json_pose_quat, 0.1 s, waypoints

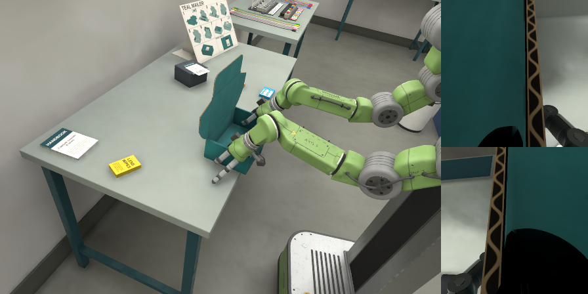R 559 -241 821, 55 -17 -82, 28 96 0, 126, tips 18 -93 136, 18 90 135, -18 12 140, -18 -8 143. L 620 -8 814, 48 -19 -85, 32 95 -3, 126, tips 18 101 130, 18 -107 124, -18 -4 145, -18 16 142. Base. Camera 597 739 1506, 4 -76 -65, -98 -17 13
{"right": {"position": [0.559, -0.241, 0.821], "rotation": [0.298, 0.136, 0.944, -0.045], "gripper": 0.126, "thumb": [0.018, -0.093, 0.136], "index": [0.018, 0.090, 0.135], "middle": [-0.018, 0.012, 0.140], "ring": [-0.018, -0.008, 0.143]}, "left": {"position": [0.620, -0.008, 0.814], "rotation": [0.264, 0.153, 0.951, -0.060], "gripper": 0.126, "thumb": [0.018, 0.101, 0.130], "index": [0.018, -0.107, 0.124], "middle": [-0.018, -0.004, 0.145], "ring": [-0.018, 0.016, 0.142]}, "base": [0.000, 0.000, 0.000]}

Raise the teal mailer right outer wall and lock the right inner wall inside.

{"right": {"position": [0.560, -0.240, 0.807], "rotation": [0.286, 0.133, 0.948, -0.043], "thumb": [0.018, -0.097, 0.133], "index": [0.018, 0.094, 0.133], "middle": [-0.018, 0.002, 0.136], "ring": [-0.018, 0.010, 0.135]}, "left": {"position": [0.617, -0.008, 0.791], "rotation": [0.272, 0.148, 0.949, -0.055], "index": [0.018, -0.107, 0.125], "middle": [-0.018, 0.007, 0.140], "ring": [-0.018, 0.003, 0.138]}, "base": [0.000, 0.000, -0.001]}
